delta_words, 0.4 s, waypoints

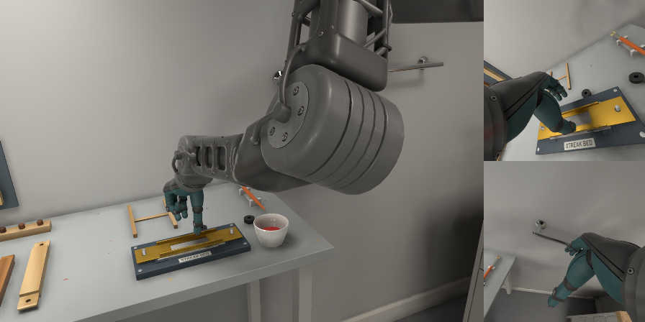R 268 83 978, -13 99 1, -9 -3 100, 96, tips 15 -12 123, 21 106 124, 4 106 125, -13 107 122. L -138 404 720, -3 100 4, 57 5 -82, 59, tips 15 -10 124, 23 -84 125, 6 -83 125, -10 -40 66. Camera 477, -2 35 94, 100 5 0

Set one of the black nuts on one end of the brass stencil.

R right 0 L right 7 up 5 away 24 tipaway 4 ccw 25 tipleft 3 open 1t500500500i500500500m500500500r500500500
